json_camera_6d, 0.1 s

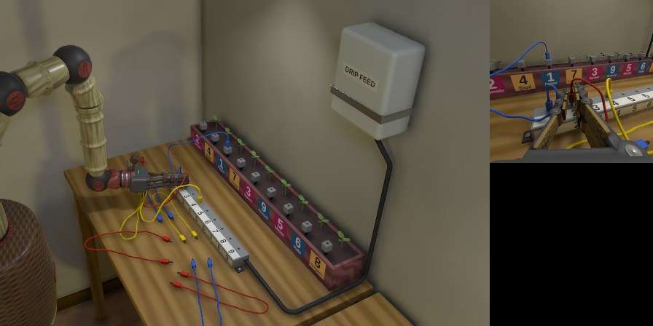R -216 52 1825, 95 -1 30, 26 53 -80, 11. Base. Camera 1141, 3 -83 -56
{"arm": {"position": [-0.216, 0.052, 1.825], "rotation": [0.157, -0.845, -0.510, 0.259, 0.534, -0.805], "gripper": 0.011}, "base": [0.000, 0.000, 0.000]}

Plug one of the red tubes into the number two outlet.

{"arm": {"position": [-0.216, 0.056, 1.828], "rotation": [0.159, -0.846, -0.510, 0.260, 0.534, -0.805], "gripper": 0.000}, "base": [0.000, 0.000, 0.000]}
